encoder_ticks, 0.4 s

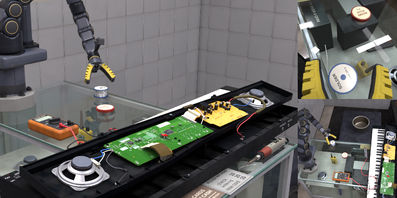R joints -77 21 -21 26 -19 17 -24, 160 272 65, 70 -41 -58, -50 -87 1, 67. Camera 1389 -969 557, -60 74 -31, 78 63 2
1174,2282,1810,2349,1833,2242,1769,67

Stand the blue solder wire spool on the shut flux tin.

1186,2288,1806,2343,1829,2245,1775,61
